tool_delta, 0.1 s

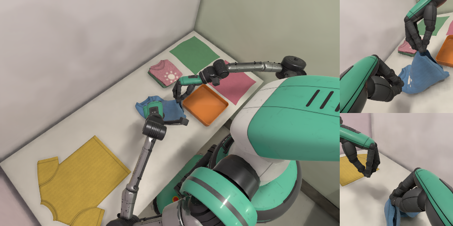R 114 760 471, -29 84 -45, -94 -18 28, 0, tips 12 43 124, 20 48 125, 4 54 127, -13 47 122, -27 49 110. L 31 763 387, 14 97 19, 18 16 -97, 0, tips 12 -41 124, 22 -48 125, 4 -51 126, -12 -51 121, -28 -53 109. Base. Camera 992, 9 88 46, 100 -10 0

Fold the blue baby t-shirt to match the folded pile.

R528509521501497500501t505522491i500490495m501491496r500501500l500501500 L473507496498500500500t501497499i501496500m499501500r500500500l500500500 B500500500
